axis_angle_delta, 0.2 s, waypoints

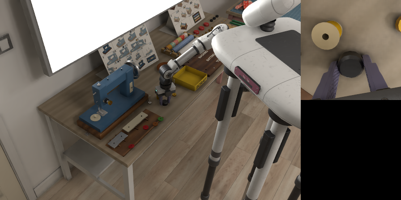R 600 204 15, 0 0 -100, 0 -100 0, 39. Base. Camera -644 831 1266, 69 -29 -66, -39 -92 0

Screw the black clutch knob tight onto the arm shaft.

position: 0.0 0.0 1.2; rotation: 0.65 -0.27 0.71 0.4; gripper: 3.5
